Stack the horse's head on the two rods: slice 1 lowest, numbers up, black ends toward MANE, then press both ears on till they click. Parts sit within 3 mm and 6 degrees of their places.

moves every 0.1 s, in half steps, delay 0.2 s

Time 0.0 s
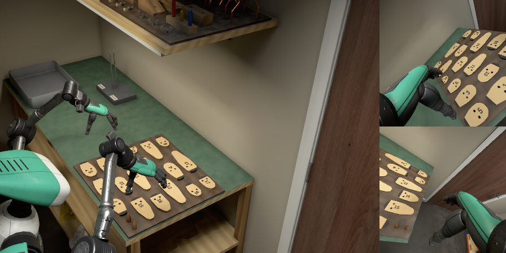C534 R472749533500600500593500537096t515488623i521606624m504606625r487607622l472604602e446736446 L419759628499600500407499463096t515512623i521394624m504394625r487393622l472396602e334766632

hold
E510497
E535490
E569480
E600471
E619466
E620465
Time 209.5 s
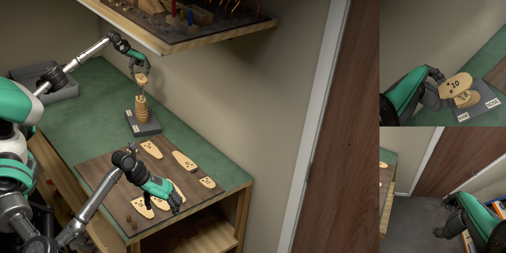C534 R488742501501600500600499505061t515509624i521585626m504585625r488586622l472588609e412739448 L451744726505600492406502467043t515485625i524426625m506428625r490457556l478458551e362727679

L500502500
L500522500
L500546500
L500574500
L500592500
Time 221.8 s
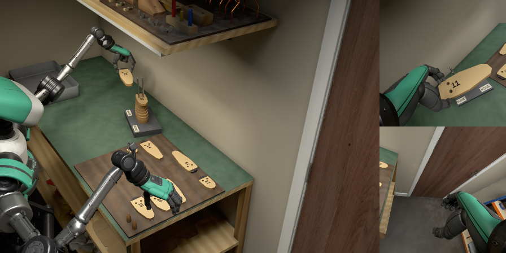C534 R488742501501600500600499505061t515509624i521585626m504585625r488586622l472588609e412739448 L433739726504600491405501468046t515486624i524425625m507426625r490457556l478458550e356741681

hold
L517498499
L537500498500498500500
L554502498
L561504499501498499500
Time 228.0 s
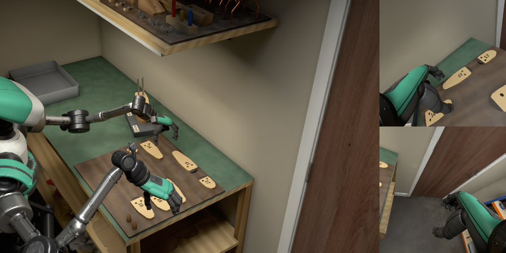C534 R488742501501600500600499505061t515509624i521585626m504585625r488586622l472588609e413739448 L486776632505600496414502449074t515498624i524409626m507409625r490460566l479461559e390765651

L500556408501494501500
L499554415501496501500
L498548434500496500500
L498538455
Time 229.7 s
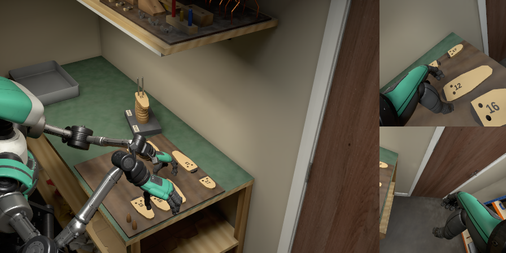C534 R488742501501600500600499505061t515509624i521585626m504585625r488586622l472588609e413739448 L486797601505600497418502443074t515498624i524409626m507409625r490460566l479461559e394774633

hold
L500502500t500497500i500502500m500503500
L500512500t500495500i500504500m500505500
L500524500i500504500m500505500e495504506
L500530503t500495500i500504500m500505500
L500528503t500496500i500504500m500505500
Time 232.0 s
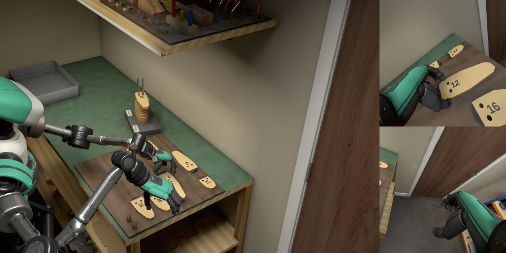C534 R488742501501600500600499505061t515509624i521585626m504585625r488586622l472588609e413739448 L486795601505600497418502443047t514485624i524422625m505425625r490460560l479460554e395773634

hold
L499496501r500499498l500499498
L494486513500502500500
L484472529
L471460552499504499500
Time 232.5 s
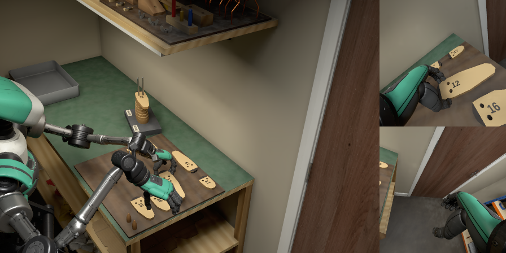C534 R488742501501600500600499505061t515509624i521585626m504585625r488586622l472588609e413739448 L486795601504600497418502443047t515485624i524422625m507425625r490458557l478459552e395772634

L462452571499506499500e470496565
L456450584497506500500e463492570
L454450588497506500500e461492567
L453452587500506500500e456490563
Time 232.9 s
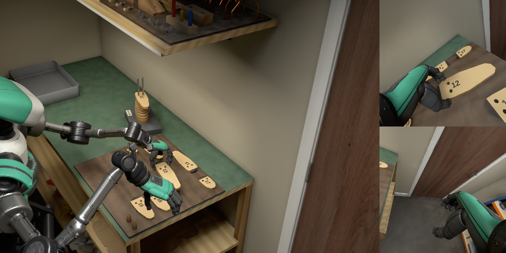C534 R488742501501600500600499505061t515509624i521585626m504585625r488586622l472588609e413739448 L481787611505600497416502445047t514485624i524422625m507425625r490458556l478458551e391772643

L453454587500506500500e456488560
L454452588499506501500
L453452590499506501500
L454450588500506500500
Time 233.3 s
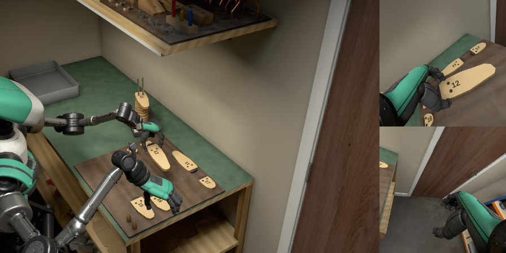C534 R488742501501600500600499505061t515509624i521585626m504585625r488586622l472588609e412739448 L471777629505600495414502449047t514485624i524422625m507425625r490458556l478458551e381770656

L454452588500504500500
L454454588499504499500
L454454588497506500500
L456454590499506501500
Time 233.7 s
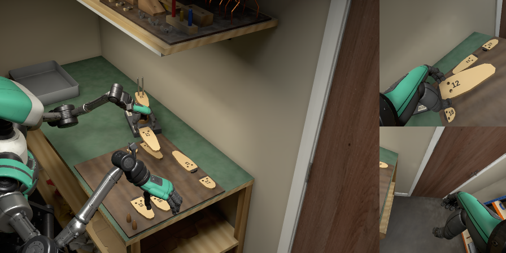C534 R488742501501600500600499505061t515509624i521585626m504585625r488586622l472588609e412739448 L461768647505600495412502452047t514485624i524422625m507425625r490458556l478458551e371767667

L457454591500506500500
L459456592500506500500
L460456594500506500500
L462458595500506500500
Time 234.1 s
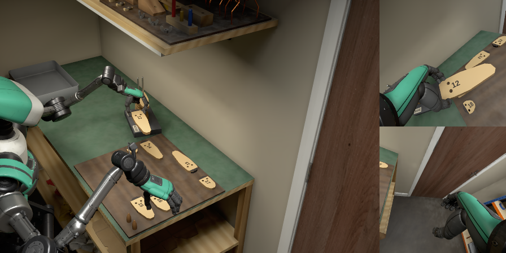C534 R488742501501600500600499505061t515509624i521585626m504585625r488586622l472588609e412739448 L452758666505600493410502456047t514485624i524422625m507425625r490458556l478458551e361762674

L465460595499506499500t503478496m499510498r499499500
L468462598
L469462599500504500500
L471464600500506500500
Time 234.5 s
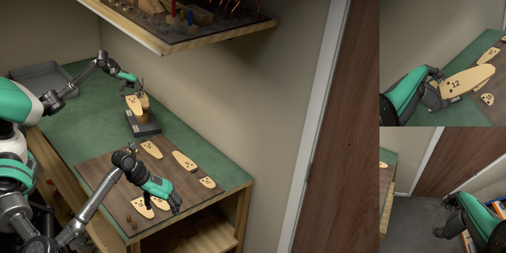C534 R488742501501600500600499505061t515509624i521585626m504585625r488586622l472588609e412739448 L443749686505600492408502461047t515485624i524422625m506425625r490458556l478458551e354757678

L473468600500506500500
L476472597500506500500
L477476593500504500500
L482482576500504500500
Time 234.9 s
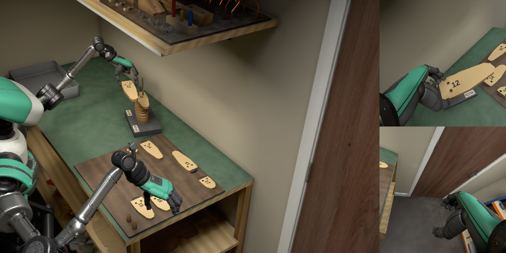C534 R488742501501600500600499505061t515509624i521585626m504585625r488586622l472588609e412739448 L437742707505599491407502464047t515485624i524422625m506425625r490457556l478458551e353750680

L487490556
L493500534
L497504521500500500500
L499504510
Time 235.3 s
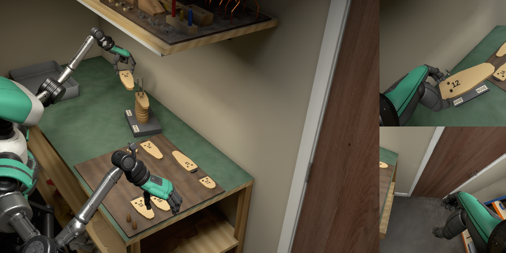C534 R488742501501600500600499505061t515509624i521585626m504585625r488586622l472588609e412739448 L433738723505599490405502467047t515485624i524422625m506425625r490457556l478458551e357743681

hold
hold
hold
hold
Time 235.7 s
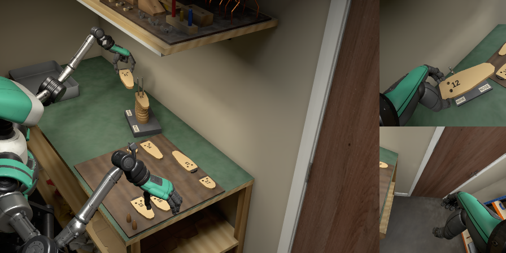C534 R488742501501600500600499505061t515509624i521585626m504585625r488586622l472588609e412739448 L433739726505599490405501468047t515485624i524422625m506425625r490457556l478458551e357742681

L517500499
L535500500t501478496m501509498
L552502499500498500500
L561502499
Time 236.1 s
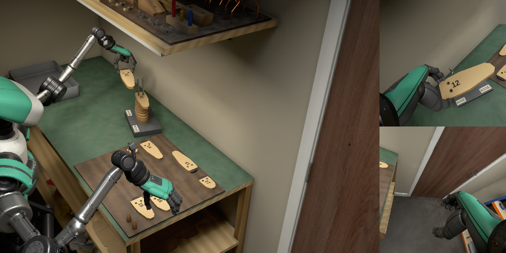C534 R488742501501600500600499505061t515509624i521585626m504585625r488586622l472588609e413739448 L435739726505599490405502467047t515485624i524422625m506425625r490457556l478458551e358742680

L559502497501498499500
L551500498501498499500
L533506500
L518510501
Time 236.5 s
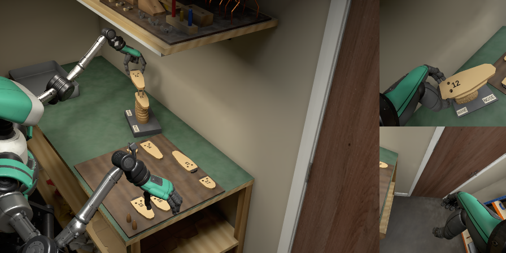C534 R488742501501600500600499505061t515509624i521585626m504585625r488586622l472588609e412739448 L447740726505599491406502466047t515485624i524422625m507425625r490457556l478458551e368737677

L506514503
L501514501
L500510500
L499504499
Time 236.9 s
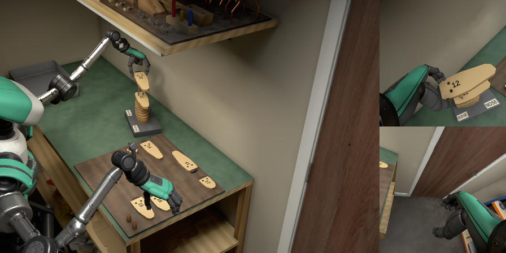C534 R488742501501600500600499505061t515509624i521585626m504585625r488586622l472588609e412739448 L450742726505599491406502466047t515485624i524422625m507425626r490457556l478458551e371736675

hold
hold
hold
hold
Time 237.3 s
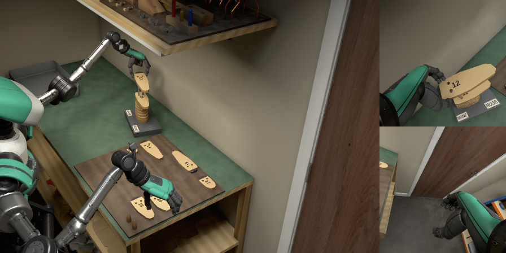C534 R488742501501600500600499505061t515509624i521585626m504585625r488586622l472588609e412739448 L450743726506599491406502466047t515485624i524422625m507425626r490457556l478458551e370737675

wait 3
L499508499i499512498m499511497
L499526499
L497552500
L499572501
L499578501
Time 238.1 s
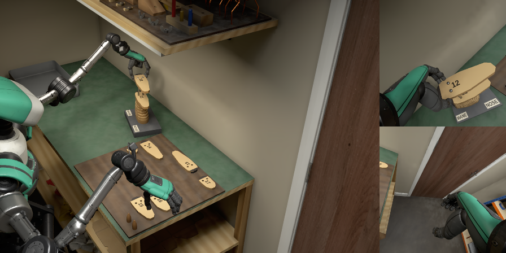C534 R488742501501600500600499505061t515509624i521585626m504585625r488586622l472588609e412739448 L450747726506599491406502466047t515485624i524422625m506425626r490457556l478458551e370739676

L500570500500498500500
L499554499
L499540499
L500524500
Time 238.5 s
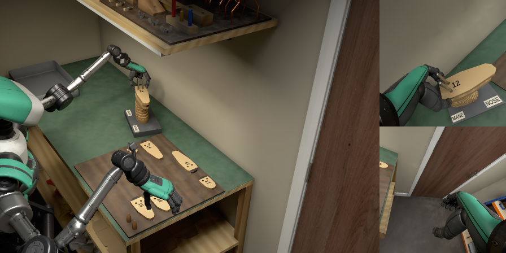C534 R488742501501600500600499505061t515509624i521585626m504585625r488586622l472588609e412739448 L450762726505599491406502465047t515485624i524422625m506425625r490457556l478458551e365749677

L500512500
hold
hold
Lt501483498i499509499m500508498
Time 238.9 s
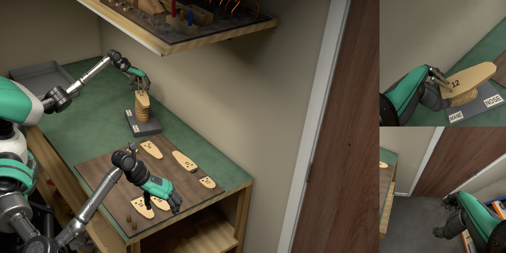C534 R488742501501600500600499505061t515509624i521585626m504585625r488586622l472588609e412739448 L450767726506599491407502465047t515485624i524422625m506425625r490457556l478458551e363752677

L500502500t500494500i500503500m500503500
Lt500501500i500499500m500499500
Lt500501500i500499500m500499500
Lt500501500i500498500m500498500
L499496501t500502500i500498500m500498500
L496476504t500505500i500495500m500493500r500501501l500501501
L495452509t500510500i499490500m500488500r500501502
